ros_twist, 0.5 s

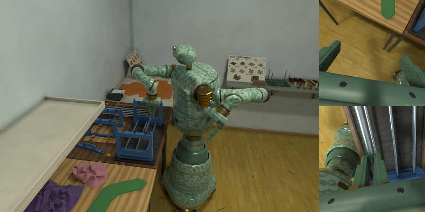R 369 69 224, 0 0 -100, 88 -48 0, 10. L 243 526 342, 63 0 -78, -18 -97 -15, 110. Base. Camera 815 1396 1004, -31 -83 -46, -94 34 2

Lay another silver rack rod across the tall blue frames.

right_twist: {linear: {x: -0.001, y: 0.000, z: -0.032}, angular: {x: 0.00, y: 0.00, z: 0.00}}
right_gripper: {position: 0.000}
left_twist: {linear: {x: 0.000, y: 0.000, z: 0.000}, angular: {x: 0.00, y: 0.00, z: 0.00}}
left_gripper: {position: 0.110}
cmd_vel: {linear: {x: 0.000, y: 0.000}, angular: {z: 0.000}}
